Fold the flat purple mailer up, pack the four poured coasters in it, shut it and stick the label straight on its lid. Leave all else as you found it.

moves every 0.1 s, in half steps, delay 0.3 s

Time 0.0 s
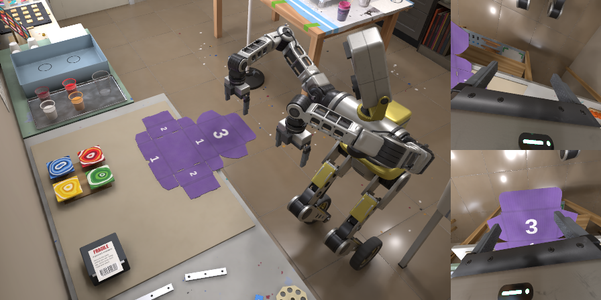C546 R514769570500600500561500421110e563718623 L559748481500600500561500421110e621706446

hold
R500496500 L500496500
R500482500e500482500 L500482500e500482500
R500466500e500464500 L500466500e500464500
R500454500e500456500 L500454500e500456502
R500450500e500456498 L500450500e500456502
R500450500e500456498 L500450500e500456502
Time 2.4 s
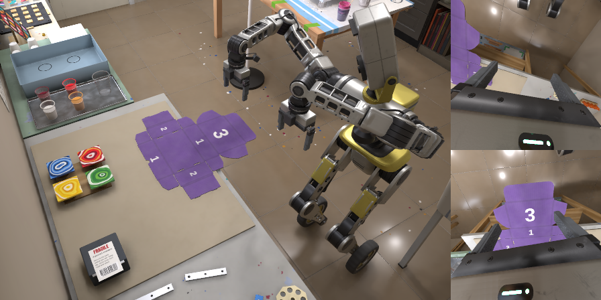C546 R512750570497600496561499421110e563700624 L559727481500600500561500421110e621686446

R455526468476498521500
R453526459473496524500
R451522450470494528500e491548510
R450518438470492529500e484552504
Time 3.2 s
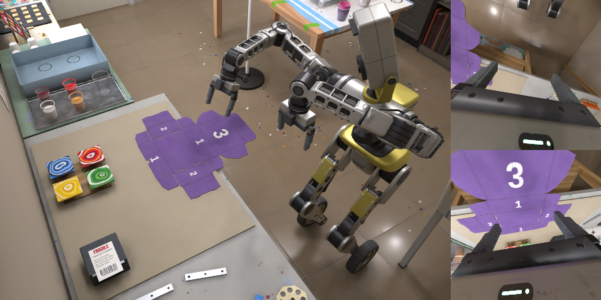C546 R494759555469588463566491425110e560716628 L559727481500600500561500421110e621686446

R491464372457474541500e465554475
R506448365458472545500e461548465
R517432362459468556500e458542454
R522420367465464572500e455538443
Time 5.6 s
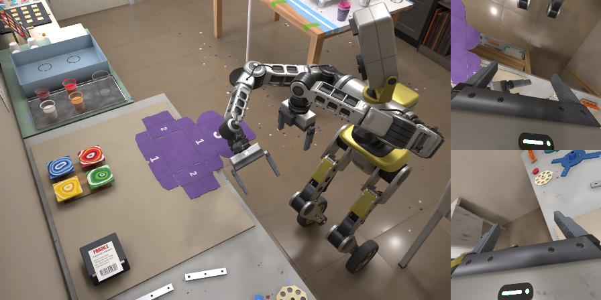C546 R534757454549555433413525457110e529720561 L559727481500600500561500421110e621686446

R478516515513484528500
R482512512512488519500
R488506507507492514500
R495504505
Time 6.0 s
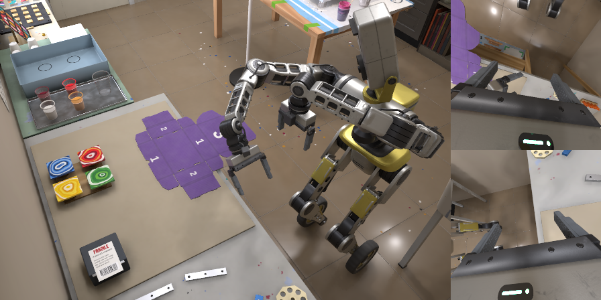C546 R529763458540575447417506445110e530714555 L559727481500600500561500421110e621686446

hold
R500500500
hold
hold
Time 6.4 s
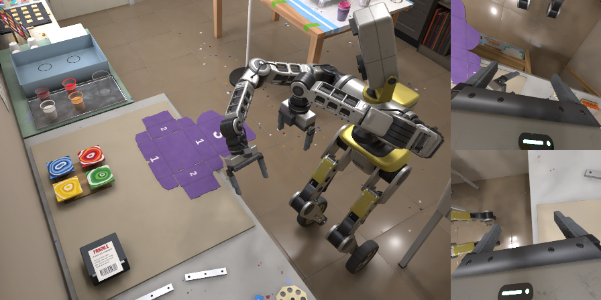C546 R526765460535582454420500439110e531712553 L559727481500600500561500421110e621686446

B500500499
B500500494
B500500486
B500500479
R498500501 B500500472
B500500464
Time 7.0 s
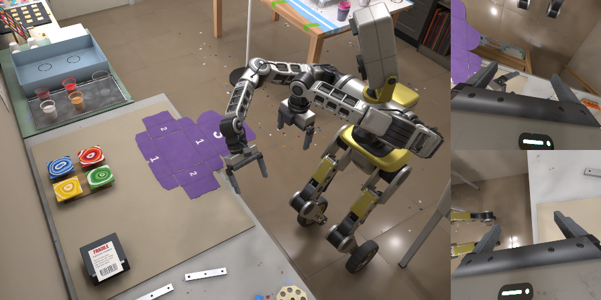C546 R526765462534582454420500441110e531712554 L558727482500600500560500420110e620686446

R500500502 L500500502 B500500457
B500500452
B500500446
B500500440
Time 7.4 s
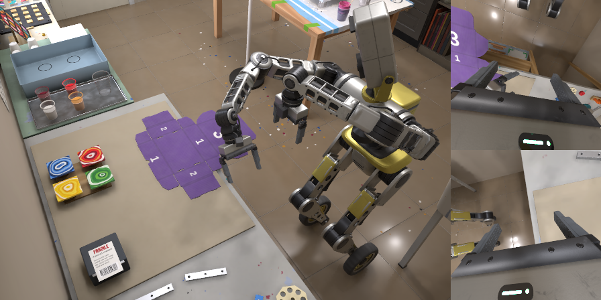C546 R519765474530582451414500449110e534712564 L554727491500600500552500414110e613686449

R500498502 L500500502 B500500435
B500500431
B500500428
B500500425
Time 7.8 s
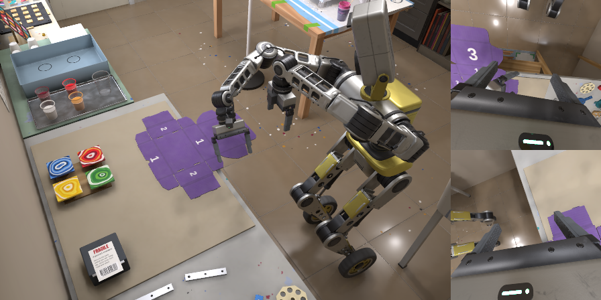C546 R511765497520582446407500464110e541712582 L548727507500600500536500407110e599686456

B500500422
B500500420
B500500419
B500500418
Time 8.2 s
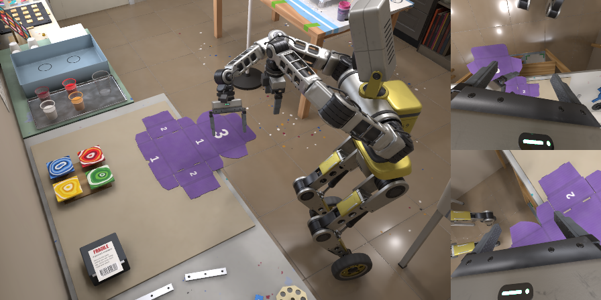C546 R506764524509582443401500483110e554712604 L545727527500600500517500401110e584686468

B500500418
B500500420
B500500422
B500500424
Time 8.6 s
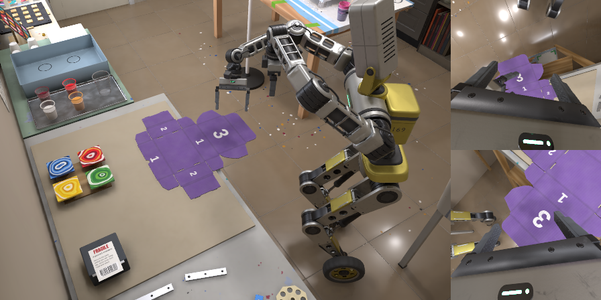C546 R510764564493582443401500512110e575712625 L548727556500600500489500401110e570686486

B500500427
B500500431
B500500435
B500500439
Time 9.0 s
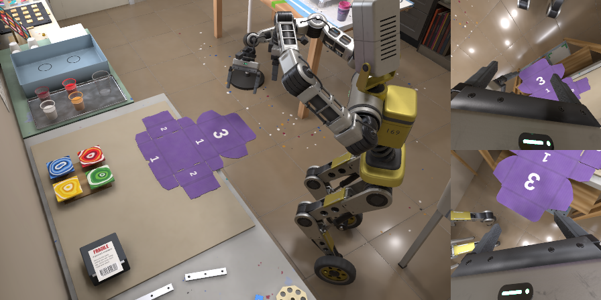C546 R521764595479582446406500535110e600712639 L556727579500600500465500406110e560686505

B500500445
B500500451
B500500457
L498500500 B500500464
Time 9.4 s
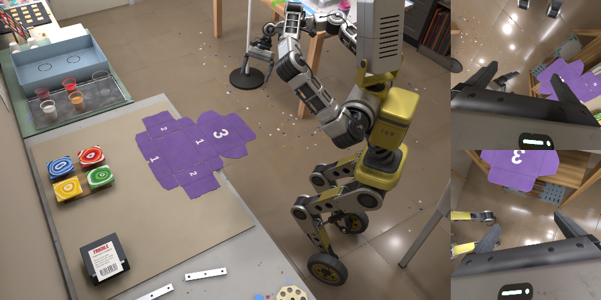C546 R536764619469582451415500553110e623712646 L567727596500600500447500415110e557686523

R499500498 B500500471
B500500478
B500500485
R498500500 L499500498 B500500493
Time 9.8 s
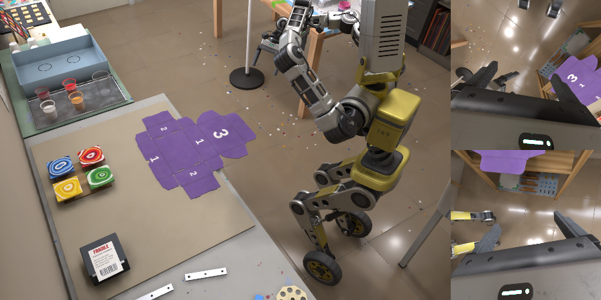C546 R548764632463582455423500563110e638712648 L576727605500600500437500422110e556686536

B503500498
B510500500
L500500502 B520500499
B531500498
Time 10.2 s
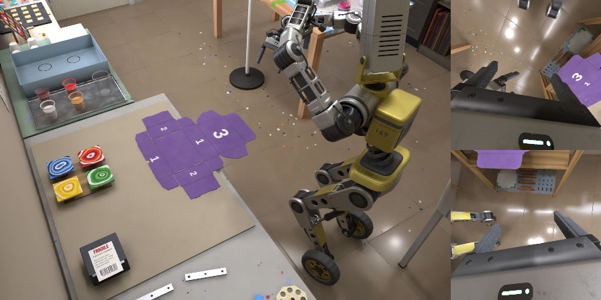C546 R552764635462582457425500566110e644712648 L578727607500600500434500425110e556686540

B540500497
B547500496
B554500496
B559500496
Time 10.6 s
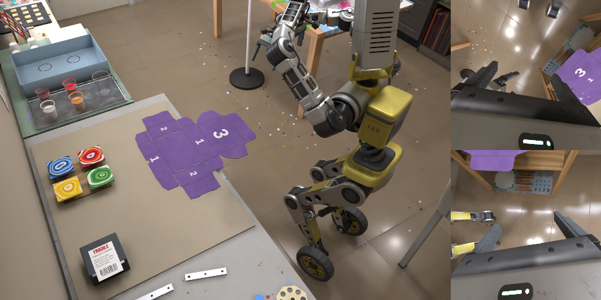C546 R544764642461582457425500567110e638712654 L571727614500600500434500425110e550686545

B563499496
R500502500 B566499496
B567500495
B566500495
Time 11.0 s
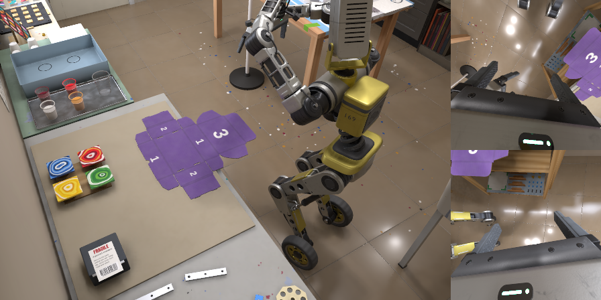C546 R530764657461582458426500567110e622712669 L556727629500600500433500426110e533686562

B563500496
B559500496
B554500496
B547500497
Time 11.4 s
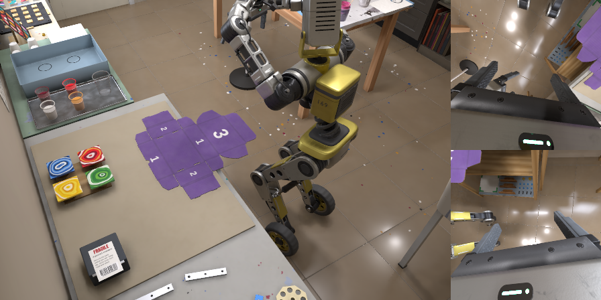C546 R509765679461582458427500568110e602712689 L535727650500600500432500427110e511686583

B540500498
B531500498
B522500498
B512500499
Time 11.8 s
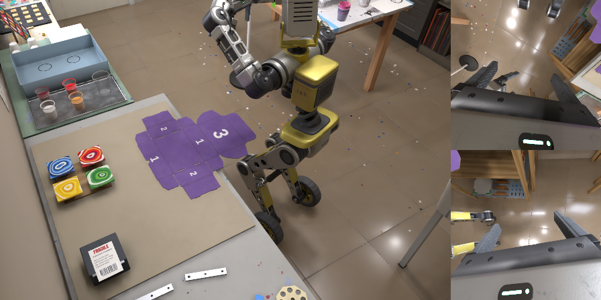C546 R491765698460582458428500569110e585712706 L516727669500600500431500428110e493686601

B503500501
B499500507
B499500514
B500500523
